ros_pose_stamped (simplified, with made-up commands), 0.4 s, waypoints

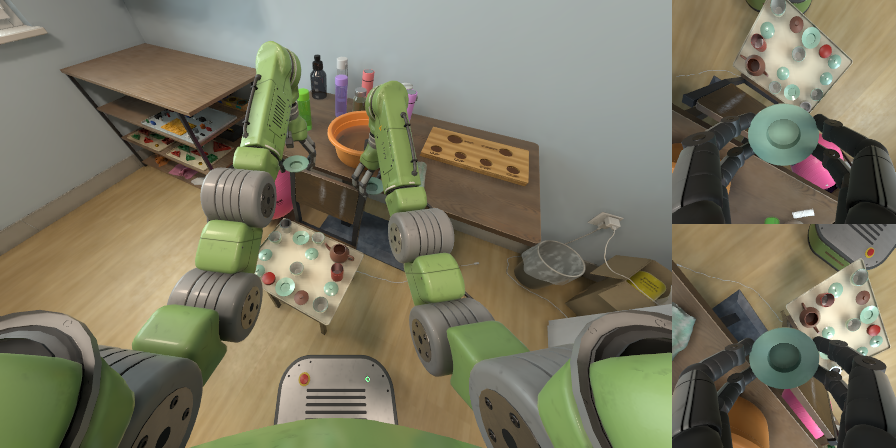R 629 -115 848, 0 0 -100, -54 84 0, 63, tips 18 -40 147, 18 39 147, -18 39 147, -18 -39 147. L 663 122 906, 0 0 -100, -12 99 0, 61, tips 18 39 147, 18 -38 146, -18 -38 147, -18 38 147. Base. Head 0 53. Camera 109 0 1345, 60 0 -80, 0 -100 0
right_pose: {position: {x: 0.6286, y: -0.1146, z: 0.8485}, orientation: {x: 0.280, y: -0.960, z: 0.000, w: 0.002}}
right_gripper: {position: 0.0628}
right_thumb: {thumb_x: 0.0184, thumb_y: -0.0397, thumb_z: 0.1467}
right_index: {index_x: 0.0184, index_y: 0.0391, index_z: 0.1467}
right_middle: {middle_x: -0.0184, middle_y: 0.0393, middle_z: 0.1467}
right_ring: {ring_x: -0.0184, ring_y: -0.0389, ring_z: 0.1467}
left_pose: {position: {x: 0.6626, y: 0.1220, z: 0.9059}, orientation: {x: 0.059, y: -0.998, z: 0.001, w: 0.002}}
left_gripper: {position: 0.0608}
left_thumb: {thumb_x: 0.0184, thumb_y: 0.0388, thumb_z: 0.1466}
left_index: {index_x: 0.0184, index_y: -0.0380, index_z: 0.1464}
left_middle: {middle_x: -0.0184, middle_y: -0.0377, middle_z: 0.1465}
left_ring: {ring_x: -0.0184, ring_y: 0.0378, ring_z: 0.1465}
base: {forward: 0.0000, left: 0.0000, turn_left: 0.000}
head: {pan: 0.000, tilt: 0.929}

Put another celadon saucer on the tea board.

right_pose: {position: {x: 0.6364, y: -0.1237, z: 0.8574}, orientation: {x: 0.277, y: -0.961, z: 0.001, w: 0.000}}
right_gripper: {position: 0.0598}
right_thumb: {thumb_x: 0.0184, thumb_y: -0.0382, thumb_z: 0.1466}
right_index: {index_x: 0.0184, index_y: 0.0380, index_z: 0.1467}
right_middle: {middle_x: -0.0184, middle_y: 0.0380, middle_z: 0.1467}
right_ring: {ring_x: -0.0184, ring_y: -0.0384, ring_z: 0.1466}
left_pose: {position: {x: 0.6651, y: 0.1170, z: 0.9177}, orientation: {x: 0.058, y: -0.998, z: 0.002, w: 0.001}}
left_gripper: {position: 0.0580}
left_thumb: {thumb_x: 0.0184, thumb_y: 0.0374, thumb_z: 0.1465}
left_index: {index_x: 0.0184, index_y: -0.0371, index_z: 0.1462}
left_middle: {middle_x: -0.0184, middle_y: -0.0376, middle_z: 0.1465}
left_ring: {ring_x: -0.0184, ring_y: 0.0380, ring_z: 0.1465}
base: {forward: -0.0001, left: 0.0003, turn_left: 0.000}
